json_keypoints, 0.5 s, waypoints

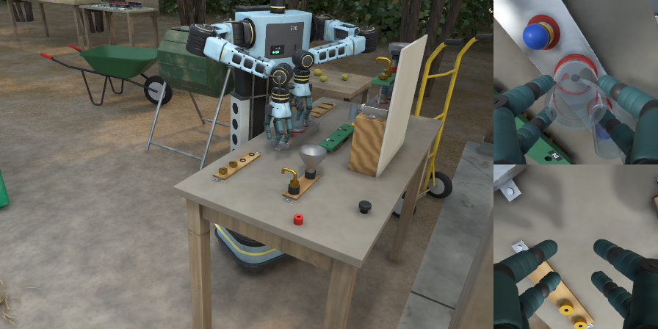R 483 -278 941, 0 0 -100, 100 -7 0, 33, tips 19 -25 131, 19 25 131, -19 24 131, -19 -24 131. L 325 -63 941, 0 0 -100, -99 16 0, 41, tips 19 28 131, 19 -29 131, -19 -28 131, -19 28 131. Base. Camera 1504 -1045 1481, -75 47 -46, 52 85 3
{"right": {"points": [482.5, -278.2, 1060.5, 455.9, -276.3, 940.5, 509.2, -280.2, 940.5], "thumb": [18.5, -24.8, 130.9], "index": [18.6, 24.8, 131.1], "middle": [-18.6, 24.2, 130.9], "ring": [-18.6, -24.1, 130.9]}, "left": {"points": [325.1, -63.8, 1060.6, 295.4, -58.5, 940.5, 355.2, -68.0, 940.6], "thumb": [18.8, 28.2, 130.8], "index": [18.6, -28.6, 130.9], "middle": [-18.6, -28.0, 130.9], "ring": [-18.6, 27.9, 130.9]}, "base": [0.0, 0.0, 0.000]}

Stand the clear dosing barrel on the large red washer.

{"right": {"points": [483.0, -244.5, 1091.7, 456.3, -244.9, 971.7, 509.7, -243.8, 971.7], "index": [18.6, 24.9, 131.1], "middle": [-18.6, 24.5, 131.0], "ring": [-18.6, -24.5, 131.4]}, "left": {"points": [325.8, -63.8, 1071.7, 289.8, -57.3, 951.7, 362.2, -68.7, 951.8], "thumb": [18.9, 33.0, 130.5], "index": [18.6, -33.1, 130.8], "middle": [-18.6, -32.0, 130.5], "ring": [-18.6, 31.8, 130.5]}, "base": [0.1, 0.0, 0.000]}
